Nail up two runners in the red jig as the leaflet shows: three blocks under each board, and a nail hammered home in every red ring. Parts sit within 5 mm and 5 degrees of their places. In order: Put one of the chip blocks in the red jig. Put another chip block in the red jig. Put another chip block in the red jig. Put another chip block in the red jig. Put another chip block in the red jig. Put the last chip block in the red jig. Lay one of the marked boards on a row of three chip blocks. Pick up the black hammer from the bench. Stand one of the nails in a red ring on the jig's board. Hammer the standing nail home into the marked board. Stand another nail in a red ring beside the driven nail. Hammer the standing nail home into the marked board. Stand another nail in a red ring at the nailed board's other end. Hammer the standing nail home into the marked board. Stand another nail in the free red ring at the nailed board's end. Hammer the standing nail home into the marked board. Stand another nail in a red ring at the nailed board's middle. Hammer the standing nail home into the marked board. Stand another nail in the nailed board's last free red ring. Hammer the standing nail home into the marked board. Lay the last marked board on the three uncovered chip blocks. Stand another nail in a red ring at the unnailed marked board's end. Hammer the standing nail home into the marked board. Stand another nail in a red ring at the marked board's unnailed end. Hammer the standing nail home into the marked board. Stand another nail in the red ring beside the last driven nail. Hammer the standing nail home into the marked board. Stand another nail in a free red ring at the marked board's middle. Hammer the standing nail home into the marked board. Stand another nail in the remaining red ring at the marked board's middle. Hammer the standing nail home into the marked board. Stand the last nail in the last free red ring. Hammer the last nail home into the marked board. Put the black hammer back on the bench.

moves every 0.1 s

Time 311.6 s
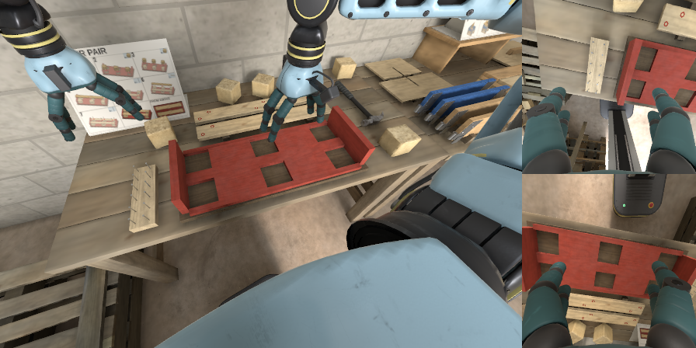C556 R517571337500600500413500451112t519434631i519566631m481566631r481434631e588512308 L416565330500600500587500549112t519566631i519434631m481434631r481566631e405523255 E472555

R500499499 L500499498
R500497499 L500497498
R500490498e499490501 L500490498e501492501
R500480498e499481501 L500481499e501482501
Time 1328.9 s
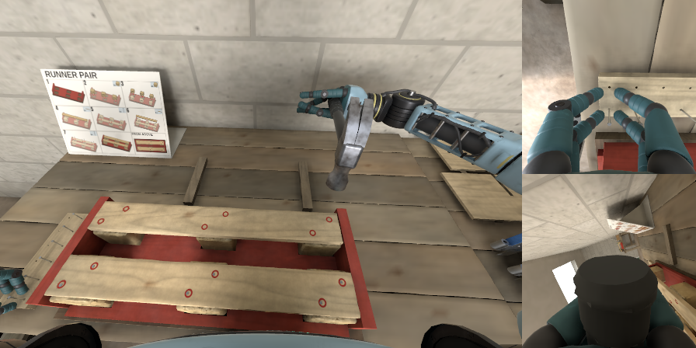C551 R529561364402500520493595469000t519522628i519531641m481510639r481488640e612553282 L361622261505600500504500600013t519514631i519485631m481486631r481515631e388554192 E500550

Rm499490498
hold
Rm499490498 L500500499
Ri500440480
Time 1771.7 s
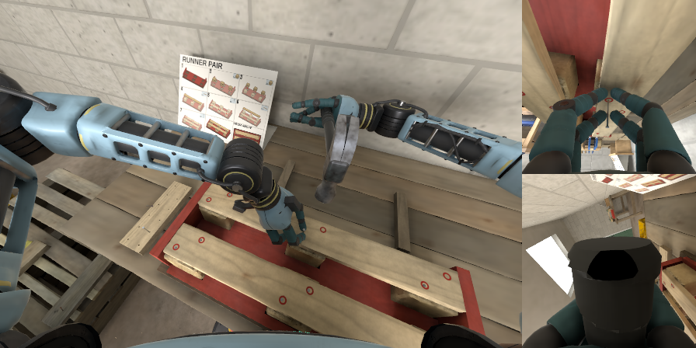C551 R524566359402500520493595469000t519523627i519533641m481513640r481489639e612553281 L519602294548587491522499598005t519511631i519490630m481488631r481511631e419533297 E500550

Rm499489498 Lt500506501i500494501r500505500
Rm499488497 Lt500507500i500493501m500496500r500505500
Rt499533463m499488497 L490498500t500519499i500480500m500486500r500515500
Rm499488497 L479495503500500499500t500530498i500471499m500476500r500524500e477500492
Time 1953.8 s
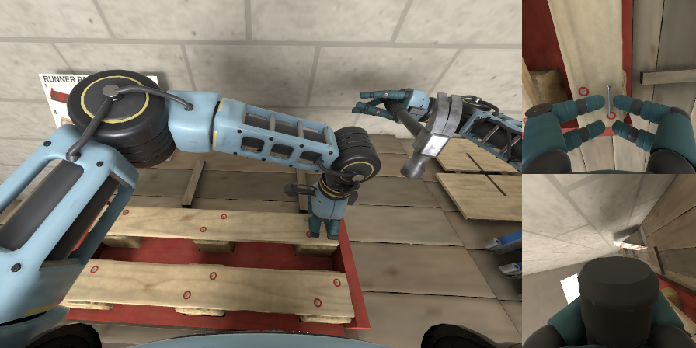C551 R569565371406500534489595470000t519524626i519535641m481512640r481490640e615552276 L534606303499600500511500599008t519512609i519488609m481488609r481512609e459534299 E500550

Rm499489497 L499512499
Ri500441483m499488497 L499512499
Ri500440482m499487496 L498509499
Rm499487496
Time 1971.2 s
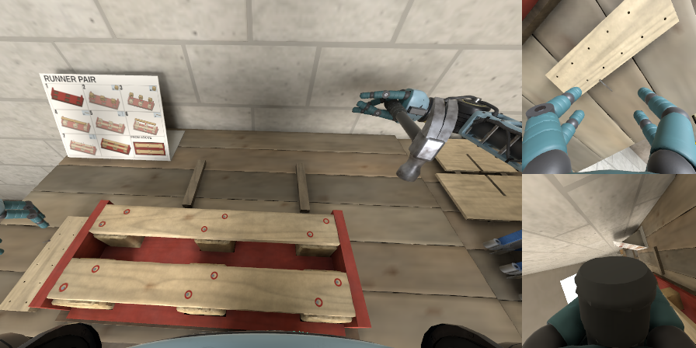C551 R570565371406500534489595470000t519524627i519534641m481510639r481490640e616552277 L346615296500600499436500423089t519553633i519448632m481449632r481552632e374554225 E500550

Rt500531464m500487496
Ri500442481 Lt500508499
Rm500490497
Rm500490497 L500500499501501500500t500498500i500503500m500503500r500497500
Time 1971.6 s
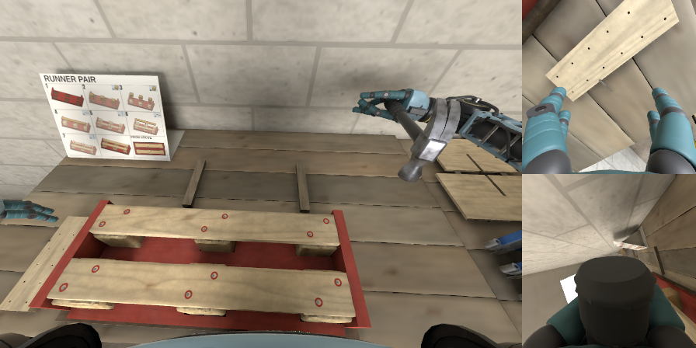C551 R570565371406500534489595470000t519524626i519533641m481506638r481490640e616552277 L346615296500600500436500423112t519566631i519434631m481435631r481566631e374554225 E500550

R497498499i500442480 L500499499501515500500t500488500i500512500m500512500r500488500e500503501
R494498499i500441480m500491498 L500499499501534500500
R487498499m500492498 L500498499500549500500t500490499i500511499m500511499r500489499
R482498499i500468495 L500499498500554500500t500490499i500510499m500511499r500490499
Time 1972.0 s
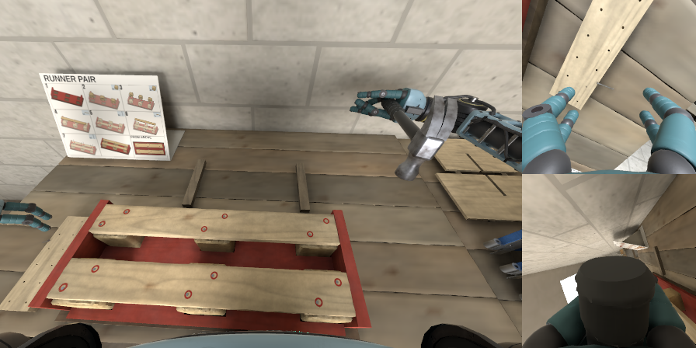C551 R568565371406500534489595470000t519524626i519533641m481507639r481490640e616552277 L346615296500600500415500448091t519554631i519446631m481447631r481554631e374555224 E500550

R477498499t500531464i500479499m499493498 L500500498500555500500t500489500i500511500m500511500r500489500
R475498499i500481500m499494499 L500500499500556500500t500488500i500512500m500512500r500488500e501502500
R475497499t500529465i500479500m499494499 L500500499500556500500t500488500i500512500m500513500r500488500
R475497500m499494499 L500499499500556500500t500488500i500512500m500512500r500488500
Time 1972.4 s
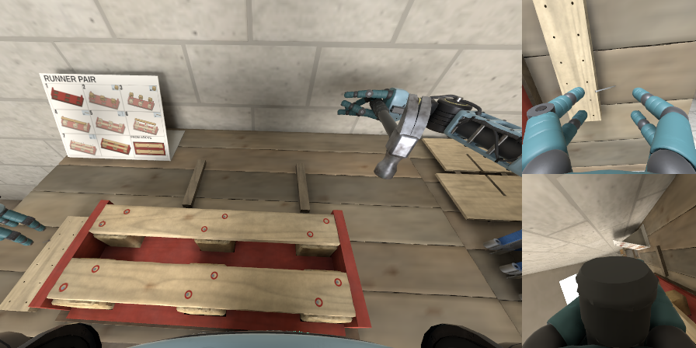C551 R558565371406500534489595470000t519528623i519542640m481512640r481490640e616552277 L346615296500600500402500521060t519537631i519461631m481462631r481539631e374555224 E500550

R475497500t500527467i500470500m499492498 L500499499500556500500t500488500i500512500m500512500r500488500
R475498500i500467499m499492498e497496505 L500499499501556500500t500488500i500512500m500512500r500488500
R482498499t499527468i500463498m499491498e497497504 L500499499501555500500t500488500i500512500m500512500r500488500
Rt499527469i500460497m499491498e498497503 L500499498501554500500t500488500i500512500m500512500r500488500
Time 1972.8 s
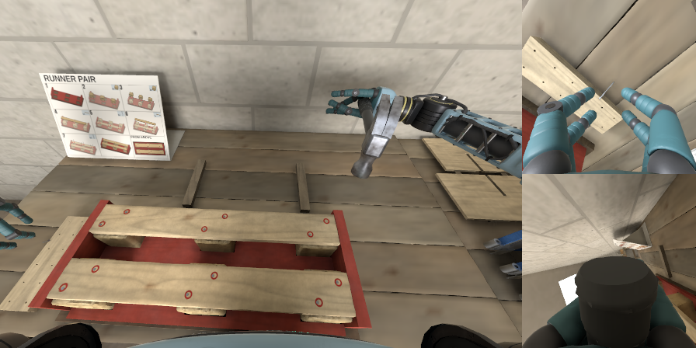C551 R551564372406500534489595470000t518528623i519541640m481512640r481490640e615552278 L346615296501600500437500578031t519522631i519475631m481476631r481525631e374554224 E500550

Rt499526470i500457496m499490498 L500500498500542502500t500495500i500512500m500511500r500488500
Rt500526471i500454495m499490498 L500501499499525504500t500495500i500505500m500505500r500495500
Ri500453494m499489498 L499503499498514508500t500496500i500505500m500505500r500495500
Ri500450492m499489498 L498505500498510511500t500494499i500507498m500507498r500493498
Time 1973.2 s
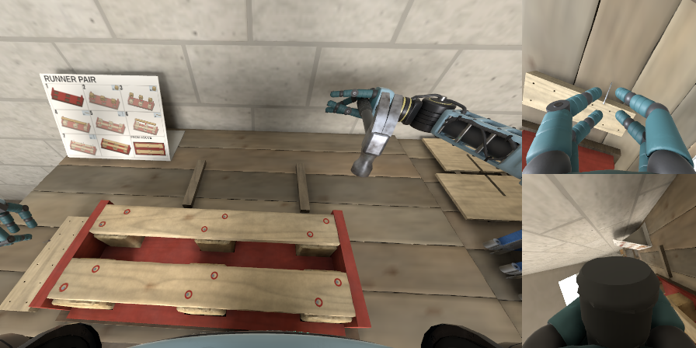C551 R550565372406500534489595470000t518525626i519537641m481513640r481490640e615552278 L345616296495600499466499594015t519515631i519484631m481484631r481517631e374554224 E500550

Ri500449490m499488497 L496507499498512514500t500499500i500503500m500502500r500497500
Ri500447489m499490498 L496507499498512515500e501503497
Rt500529468i500444487m499490498 L496507499498513516500
Ri500442485m499488497 L497507500498513516500
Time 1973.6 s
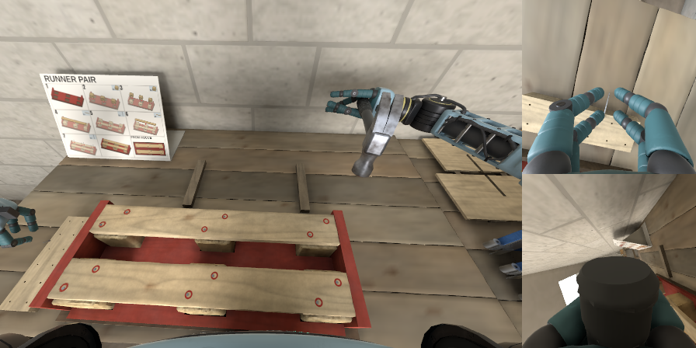C551 R550565372406500534489595470000t518524626i519535641m481514640r481490640e615552278 L343619296476597498480497598013t519515631i519486631m481486631r481514631e375555223 E500550

Ri500442485m499488497 L497508499498513516500
Ri500441484m499487497 L497508499498513516500
Ri500441483m499488497 L497508499498512515500
Rt501531466m499489497 L497508499498512514500
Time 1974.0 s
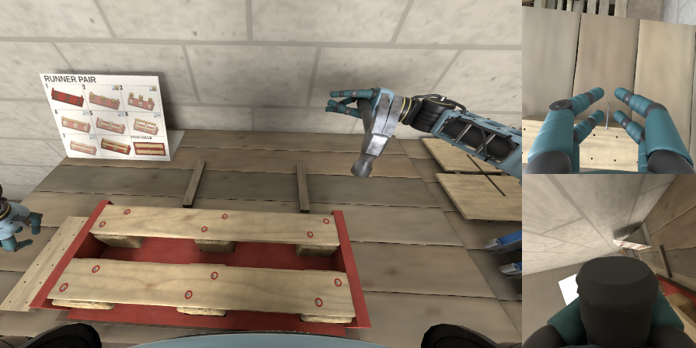C551 R550565372406500534489595470000t518524627i519534641m481510639r481490640e615552278 L341622296458591500496498600013t519515631i519486631m481486631r481515631e375555222 E500550

Ri500441482m499489497 L500511499498509511500
Ri500441482m499490497 L504512498499506507500
Rm499490497 L506510499
Rm499490497
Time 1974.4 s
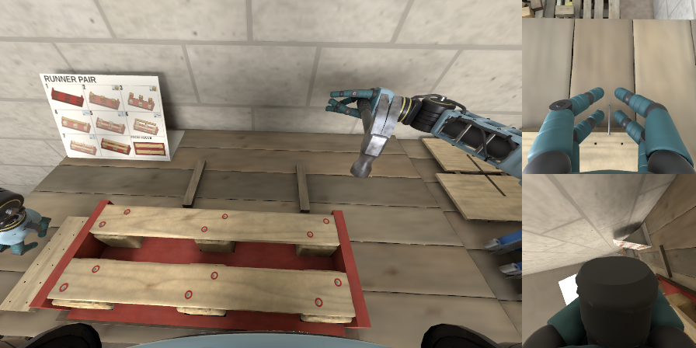C551 R550565372406500534489595470000t519523627i519533641m481507638r481490640e615552278 L342625296451587502503500600013t519515631i519486631m481486631r481515631e375554222 E500550

Rt500532465m499490497
Rm499491498
Rt500532464m499491498
Rm499492498
Rm499493499 L500500498
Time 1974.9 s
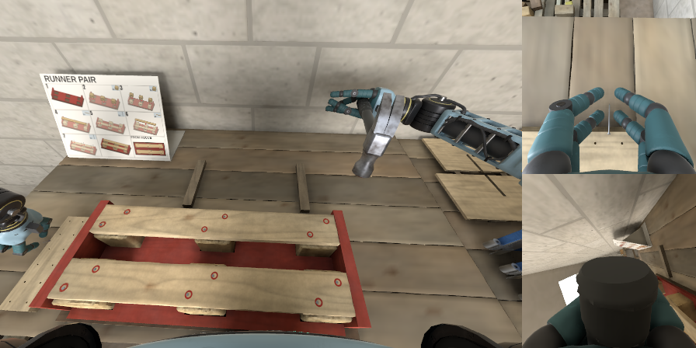C551 R550565372406500534489595470000t519523627i519533641m481508639r481490640e615552278 L343626296451587502503500600013t519515631i519486631m481486631r481515631e375554222 E500550

Rm499493499 L501502498
Rm499493499 L502504499500501500500
Rm499492498 L504506499
Rm499492498 L505507499500502499500
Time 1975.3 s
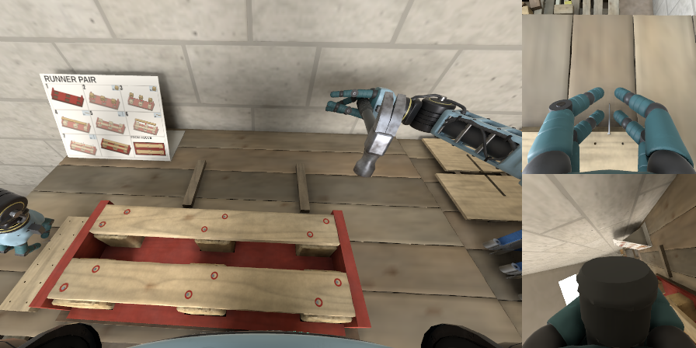C551 R550565372406500534489595470000t519523627i519533641m481514640r481490640e615552278 L343627296451587502504500600013t519515631i519486631m481486631r481515631e375554222 E500550

Rm499491498 L505507499500502499500
Rm499490498 L504505499
Rm499490498
Rm499488497
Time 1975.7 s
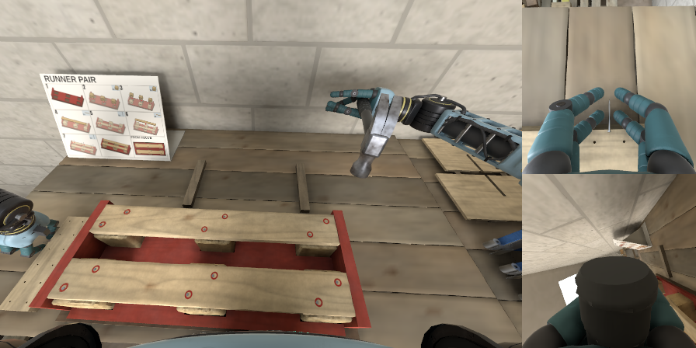C551 R550565372406500534489595470000t519523627i519533641m481513640r481490640e615552278 L344629296452588503506500600013t519515631i519486631m481486631r481515631e375554222 E500550

Rm499487497
Rm499487497
Rm499489497
Rm499489497
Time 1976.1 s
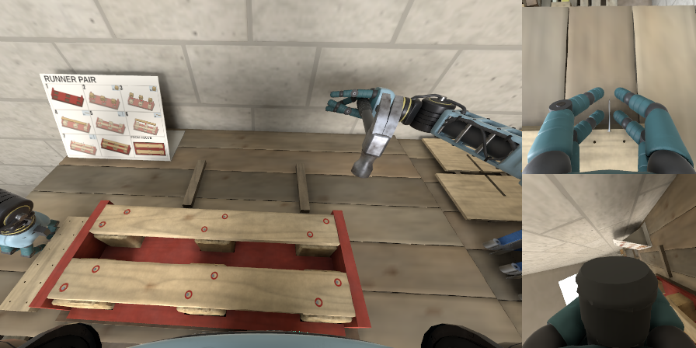C551 R550565372406500534489595470000t519523627i519533641m481509639r481490640e615552278 L345629296452588503506500600013t519515631i519486631m481486631r481515631e375554222 E500550

Rm499490498
Rm499490498
Rm499491498 L500499499
Rm499491498
Rm499490498 Lt500496500i500504500m500504500r500496500
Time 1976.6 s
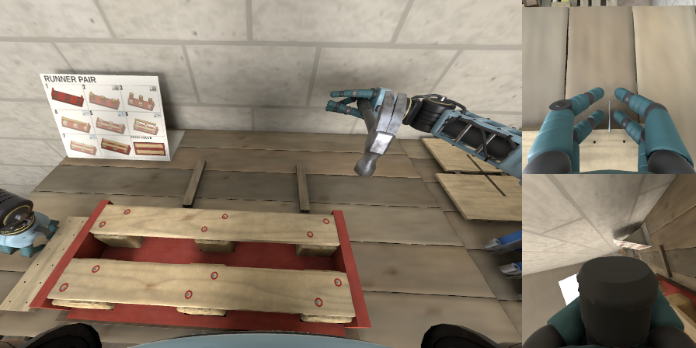C551 R550565372406500534489595470000t519523627i519533641m481513640r481490640e615552278 L344629296452588503506500600013t519515631i519486631m481486631r481515631e375554222 E500550

Rm499490498 Lt500495500i500505500m500505500r500495500
Rm499489498 Lt500495500i500505500m500505500r500495500
Rm499489497 Lt500495500i500505500m500505500r500495500
Rm499489497 Lt500495500i500505500m500505500r500495500
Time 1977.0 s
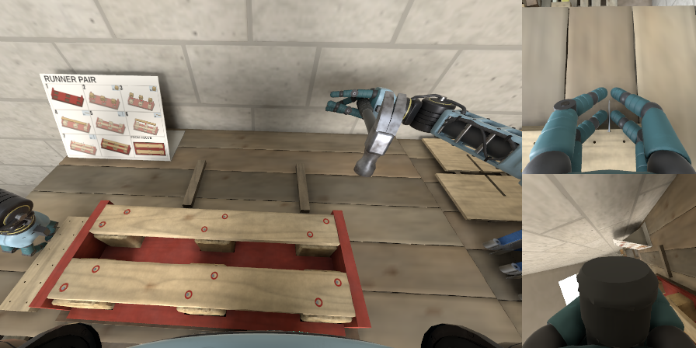C551 R550565372406500534489595470000t519523627i519533641m481513640r481490640e615552278 L344629296452588503506500600002t519509631i519491631m481491631r481509631e375554222 E500550

Rm499489497 Lt500495500i500505500m500505500r500495500
Rm499488497 Lt500499499i500502499m500502499r500498499
Rm499487497 Lr500498498
Rm499488497
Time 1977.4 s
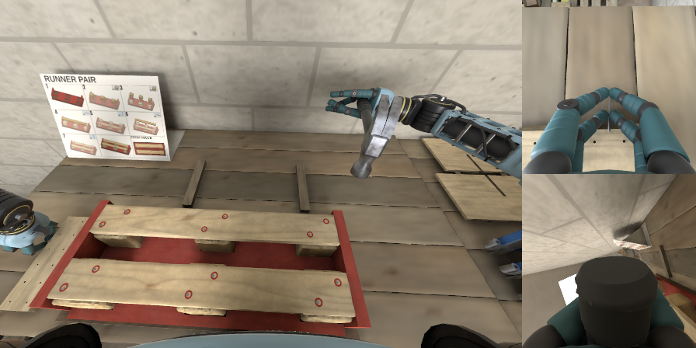C551 R550565372406500534489595470000t519523627i519533641m481509639r481490640e615552278 L344629296452588503506500600000t519507631i519493631m481492632r481508632e375554222 E500550

Rm499490497
Rm499490497
Rm499491498
Rm499493498
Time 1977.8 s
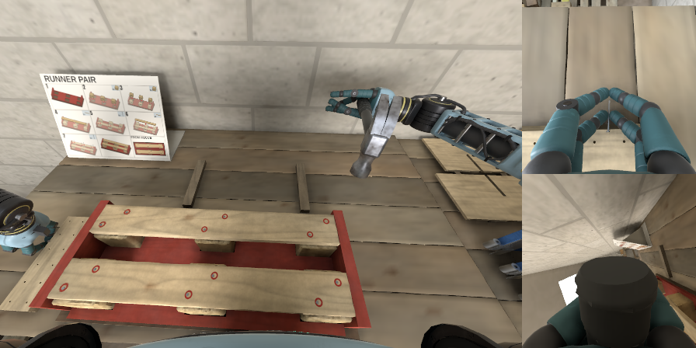C551 R550565372406500534489595470000t519523627i519533641m481508639r481490640e615552278 L344629296452588503506500600000t519507631i519493631m481492631r481508631e375554222 E500550

Rm499492498 L499498499
Rm499492498 L499496499
Rm499492498 L498493499
Rm499492498 L498491499
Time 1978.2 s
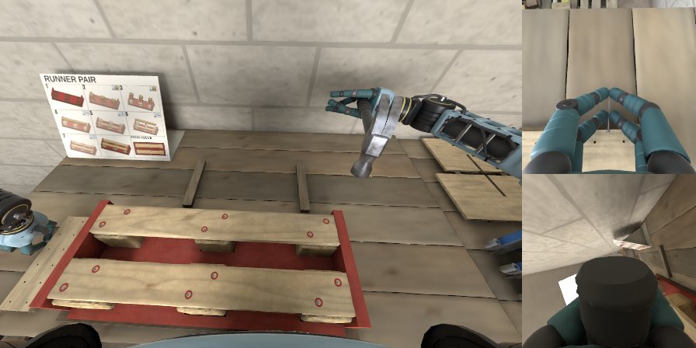C551 R550565372406500534489595470000t519523627i519533641m481509639r481490640e615552278 L344628296452588503506500600000t519507631i519493631m481492631r481508631e375554222 E500550

Rm499491498 L497489499
Rm499491498 L497488499
Rm499491498 L497490499
Rm499492498
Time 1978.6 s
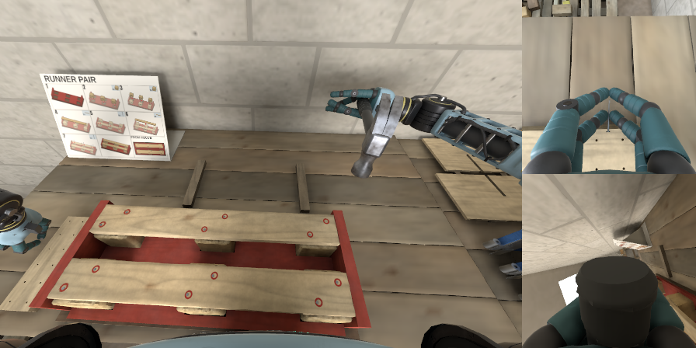C551 R550565372406500534489595470000t519523627i519533641m481510639r481490640e615552278 L343625296452588503506500600000t519507631i519493631m481492631r481508631e375554221 E500550

Rm499492498
Rm499492498
Rm499492498
R500502498497500500500m499491498
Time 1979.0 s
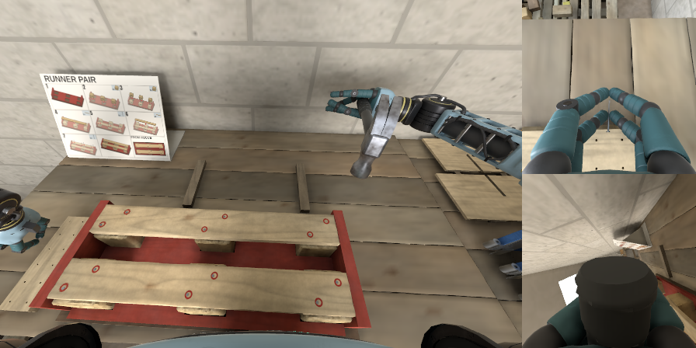C551 R550565372406500534489595470000t519523627i519533641m481510639r481490640e615552278 L343624296452588503506500600000t519507631i519493631m481492631r481508631e375554221 E500550

R497550500512501494500m499491498
R494607501530501487500m499491498e480548518
R496578500520501490500m499493499e487533512
R501492499494500501500m499495499e502494498
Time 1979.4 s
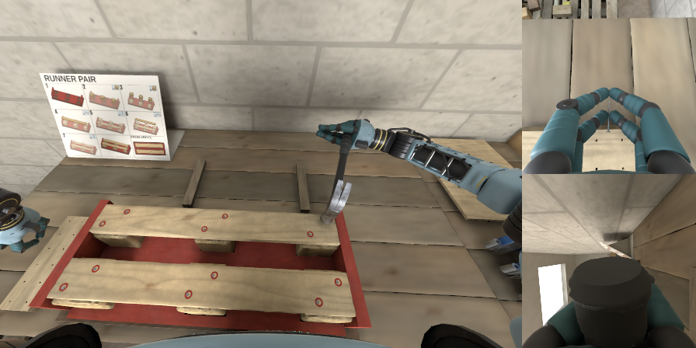C551 R549589372406499535498600497000t519523627i519533641m481514640r481490640e610563281 L343624296452588503506500600000t519507631i519493631m481492631r481508631e375554220 E500550

R504424497473500509500t500533463i500454490m499490498e514464489
R503418493469499510500i500459492m499487497e512462491
R502449494478499506500i500456491m499487497e505476496
R502477499i500453490m499489498e501488499
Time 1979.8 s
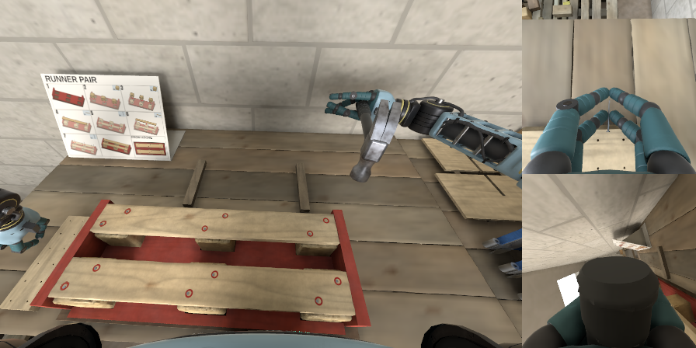C551 R550565372406500534489595471000t518525626i519535641m481510640r481490640e615553279 L343624296452588503506500600000t519507631i519493631m481492631r481508631e375554221 E500550

Ri500449489m499491498e499496502
R501498500495500501500i500447487m499491498
R500498498i500444486m499489497
Ri500442484m499488497
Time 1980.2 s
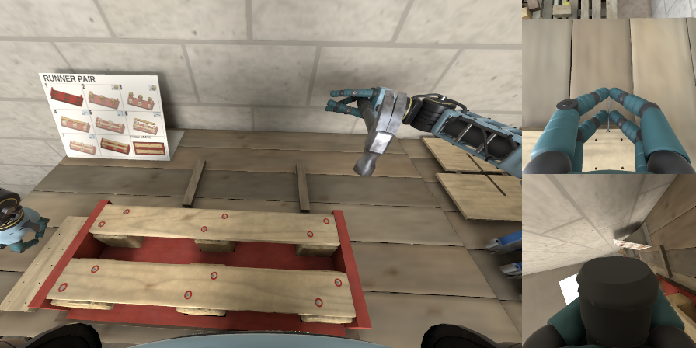C551 R550564372406500534489595470000t518524626i519534641m481511640r481490640e615552278 L343624296452588503506500600000t519507631i519493631m481492631r481508631e375554221 E500550

Ri500441483m499488497
Rm499490498
Ri500441482m499491498
Ri500440482m499491498 L502496499500500498500
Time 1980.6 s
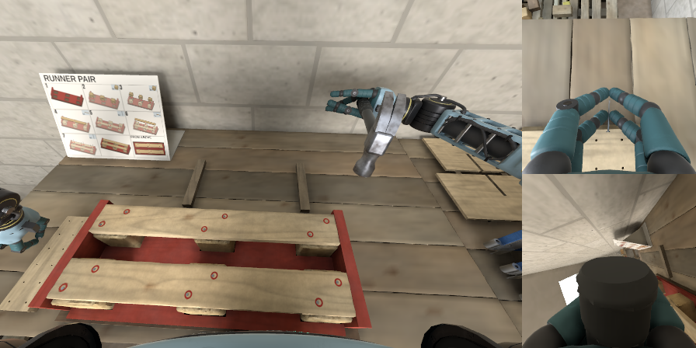C551 R550564372406500534489595470000t518524626i519534641m481512640r481490640e615552278 L343624296452588503506500600000t519507631i519493631m481492631r481508631e375554221 E500550

Rt501532464m499491498 L503491500500500494500
Rm499491498 L505483501499500488500
Rm499490498 L507475502499499483500
Rt500532464m499489497 L510470502498499480500
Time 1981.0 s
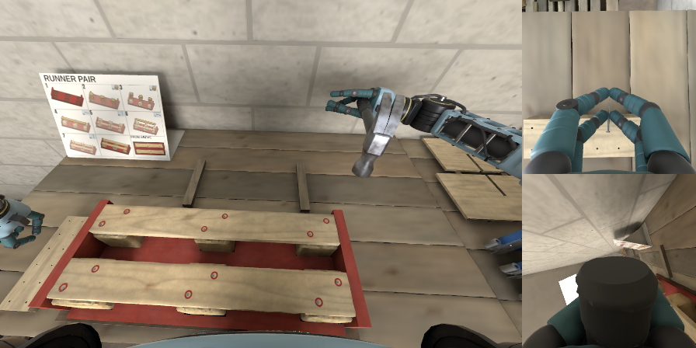C551 R550564372406500534489595470000t519524627i519533641m481513640r481490640e615552278 L345618297465594502505500600000t519507631i519493631m481492631r481508631e375554220 E500550

Rm499489497 L511468502499499478500
Rm499489497 L511468502498499477500
Rm499490497 L511468503499499477500
Rm499489497 L511468503498499477500
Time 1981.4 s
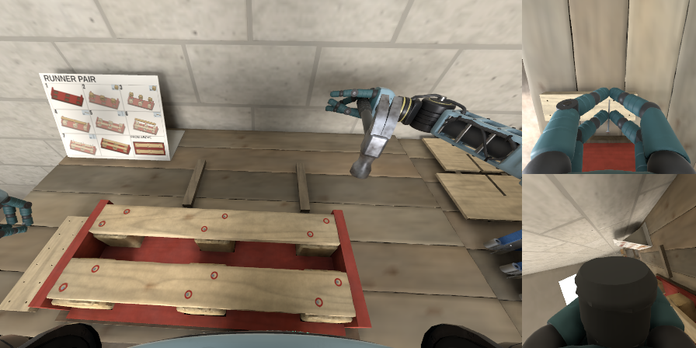C551 R550564372406500534489595470000t519524627i519533641m481508639r481490640e615552278 L350607298492600501504500600000t519507631i519493631m481492631r481508631e374553223 E500550

Rm499489497 L512468503499499477500
Rm499489497 L519472503499500477500
Rm499490498 L529476504499500478500
Rm499491498 L542483504498500479500
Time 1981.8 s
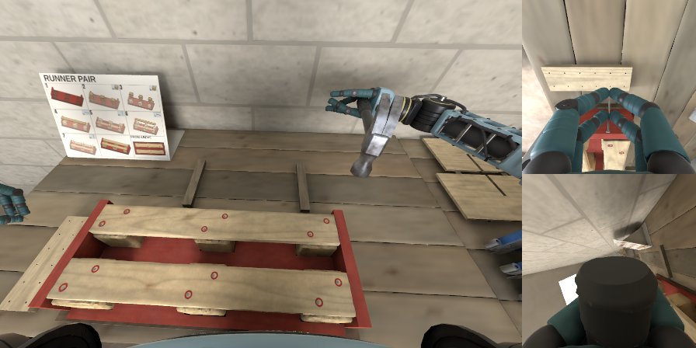C551 R550564372406500534489595470000t519524627i519533641m481508639r481490640e615552278 L358597300519598500504499600000t519507631i519493631m481492631r481508631e374552228 E500550

Rm499492498e499497501 L552488504498500480500e500503506
Rm499493498 L560493503499500481500
Rm499493499 L563495502499500483500
Rm499493499 L565497501499500487500
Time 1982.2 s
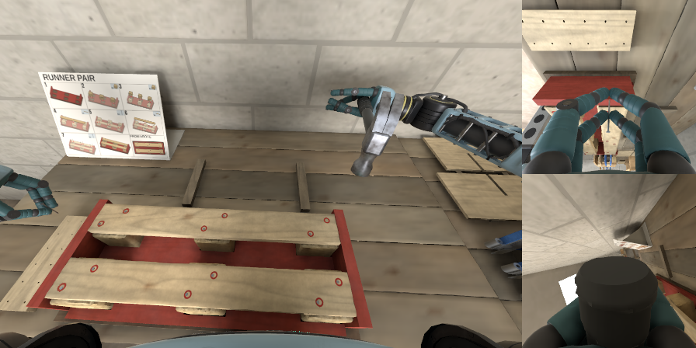C551 R550564372406500534489595470000t519524627i519533641m481511640r481490640e615551278 L379594302539592499504500600000t519507631i519493631m481492631r481508631e374552228 E500550

Rm499492498 L566498500499500491500
Rm499490498 L566499499500500494500
Rm499488497 L567499499
Rm499487497 L567500498
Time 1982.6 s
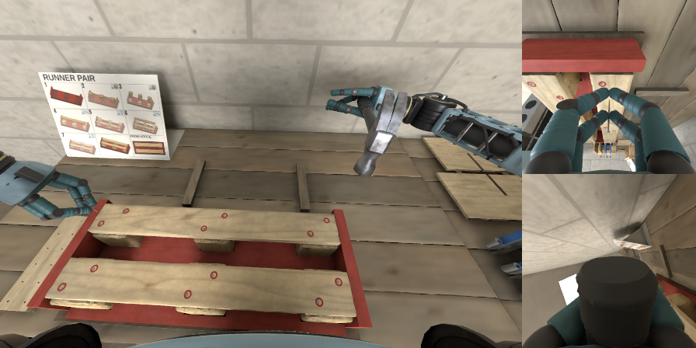C551 R550564372406500534489595470000t519524627i519533641m481513640r481490640e615551278 L399593302544590498504500600000t519507631i519493631m481492631r481508631e374552227 E500550

Rm499488497 L567500498500499499500
Rm499490498 L566500497
Rm499491498 L567500497
Rm499491498 L567500498
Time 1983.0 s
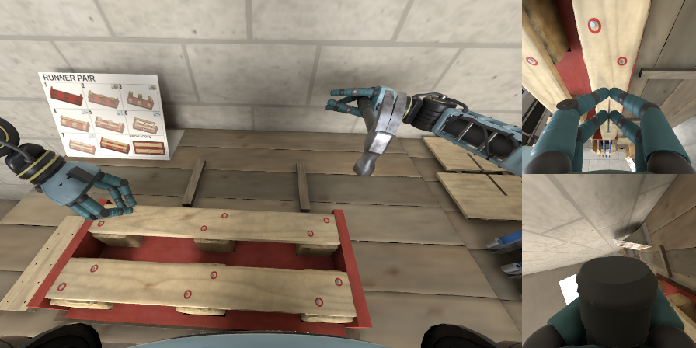C551 R550564372406500534489595470000t519524627i519533641m481512640r481490640e615551278 L422593303545590498504500600000t519507631i519493631m481492631r481508631e373551231 E500550

Rm499490498 L567500498
Rm499490497 L566500498e502492537
Rm499489497 L566500499
Rm499489497 L567500499
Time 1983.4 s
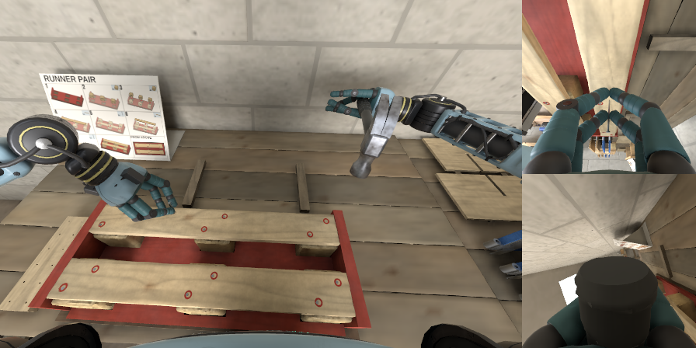C551 R550565372406500534489595470000t519524627i519533641m481509639r481490640e615551278 L448594303544590498503501600000t519507631i519493631m481492631r481508631e374550243 E500550

Rm499490498e500498501 L567500500e514483553
Rm499489497 L567500500e520479556
Rm499490498 L566500500e526476557
Rm499490498 L566500499
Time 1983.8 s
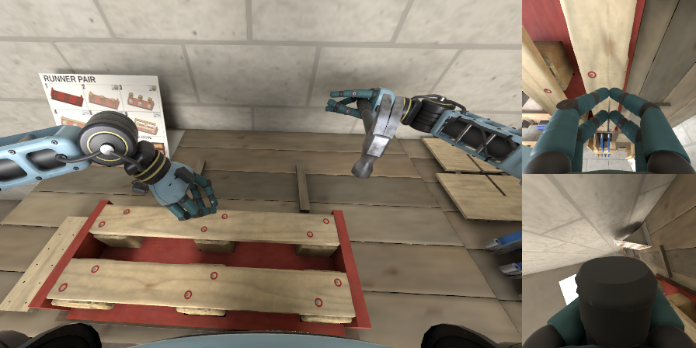C551 R550565372406500534489595470000t519524627i519533641m481511640r481490640e615552278 L471594304544590498504501600000t519507631i519493631m481492631r481508631e380544263 E500550

Rm499491498 L566499499501500498500
Rm499489497 L566500497
Rm499488497 L566500496500500497500
Rm499488497 L566499495
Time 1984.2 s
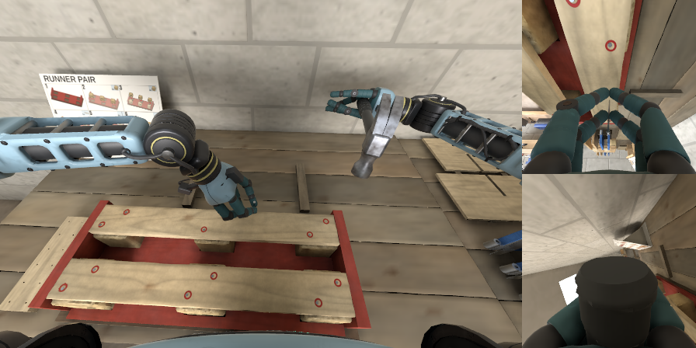C551 R550565371406500534489595470000t519524627i519533641m481510640r481490640e615552278 L494594304545589497504501600000t519507631i519493631m481492631r481508631e394539282 E500550

Rm499490497 L566499495500500497500e555490539
Rm499491498 L566500495501500497500e558492534
Rm499492498 L566500495501499496500e559493528
Rm499491498 L564501495
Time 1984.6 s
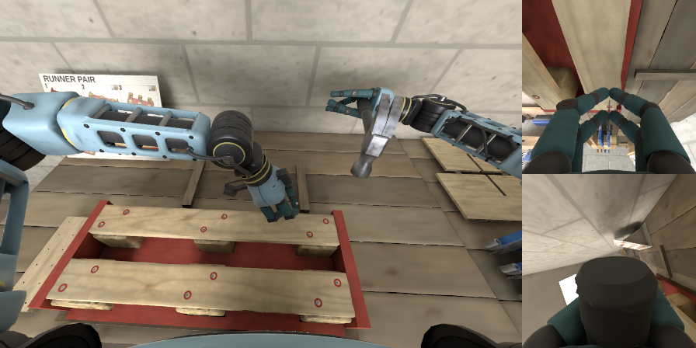C551 R550565371406500534489595470000t519524627i519533641m481510639r481490640e615552277 L514594304547588497504501600000t519507631i519493631m481492631r481508631e413535295 E500550

Rm499491498 L560502495
Rm499491498 L549508496
Rm499491498 L536514496501500498500
Rm499490498 L521514497
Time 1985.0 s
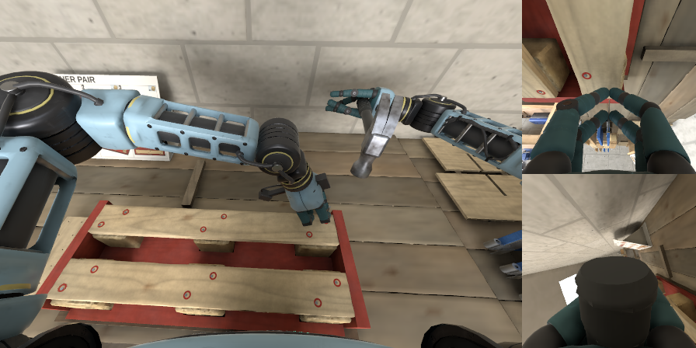C551 R550565371406500534489595470000t519524627i519533641m481511640r481490640e614552277 L534598303548588497504501600000t519507631i519493631m481492631r481508631e430535300 E500550

Rm499490498
Rm499489497
Rm499488497
Rm499488497 L499500499500500499500
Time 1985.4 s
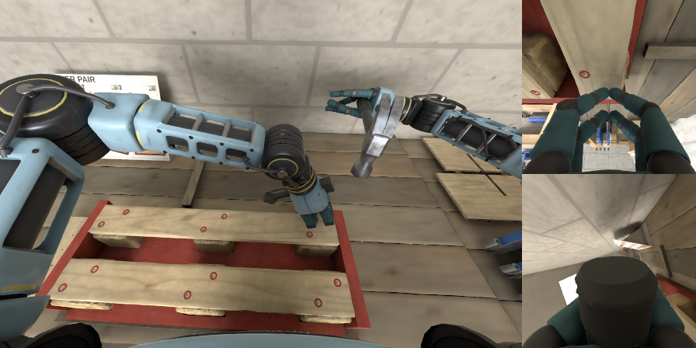C551 R550565371406500534489595470000t519524627i519533641m481510639r481490640e614552278 L535599303549587498503501600000t519507631i519493631m481492631r481508631e433536301 E500550

Rm499490497
Rm499491498
Rm499491498
Rm499491498
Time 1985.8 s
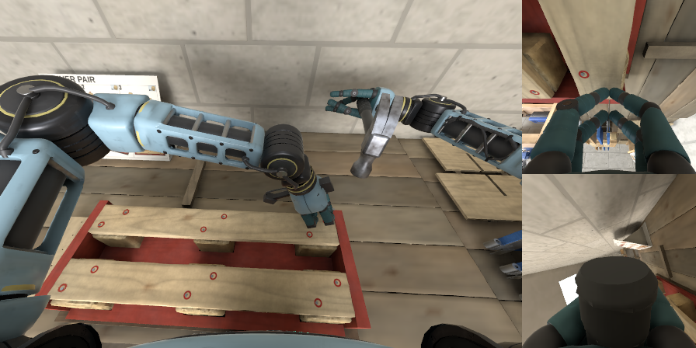C551 R550565371406500534489595470000t519524627i519533641m481510640r481490640e614552277 L535599303549587498504501600000t519507631i519493631m481492631r481508631e433537301 E500550

Rm499491498
Rm499491498 L498499499
Rm499490498
Rt499532464m499490498
Rm499489497 L498499498
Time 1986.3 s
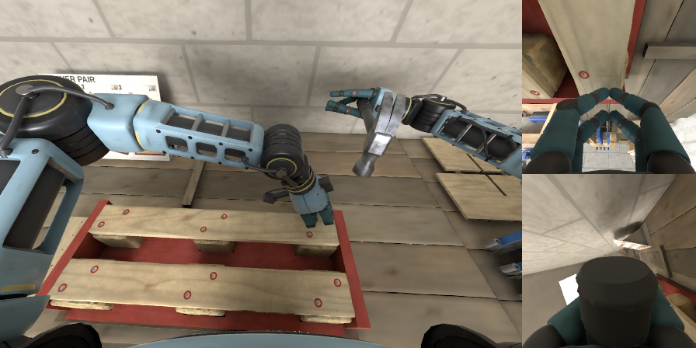C551 R550565371406500534489595470000t518524627i519533641m481513640r481490640e614552277 L535599303549587498504501600000t519507631i519493631m481492631r481508631e433537301 E500550

Rm499491498
Rt500532464m499490498
Rm499489497
Rm499488497
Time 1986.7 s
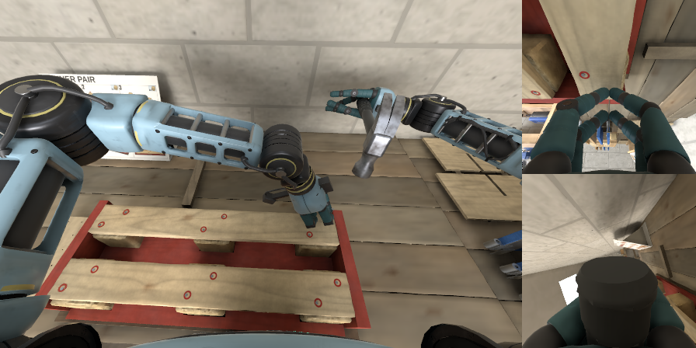C551 R550565371406500534489595470000t518524627i519533641m481512640r481490640e614552277 L535599303549587498504501600000t519507631i519493631m481492631r481508631e432537301 E500550

Rm499488497
Rm499490497
Rm499491498
Rt501532464m499491497
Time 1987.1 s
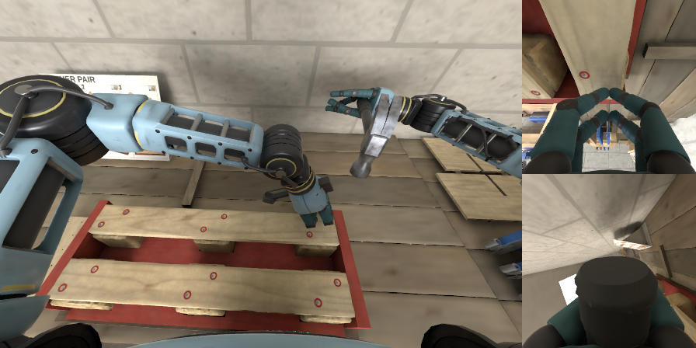C551 R550565371406500534489595470000t518524627i519533641m481509639r481490640e614552277 L535599303549587498504501600000t519507631i519493631m481492631r481508631e432537301 E500550

Rm499492498 L499500499
Rm499491498 L500502499
Rm499490497 L501504499499500500500
Rm499491498 L501506498
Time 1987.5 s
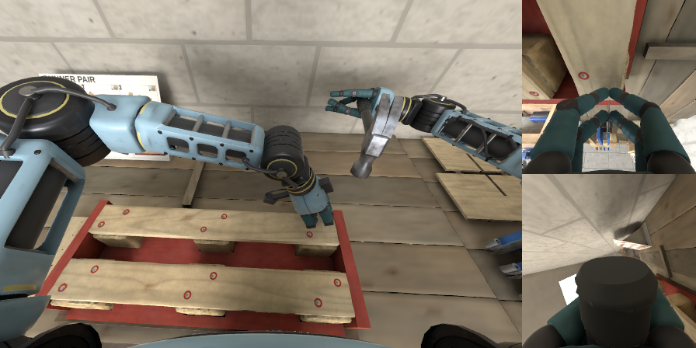C551 R550565371406500534489595470000t519524627i519533641m481508639r481490640e614552277 L535600303549587497504501600000t519507631i519493631m481492631r481508631e433537301 E500550

Rm499491498 L500506498
Rm499492498 L499506498
Rm499492498 L499504499
Rm499492498 L499503499
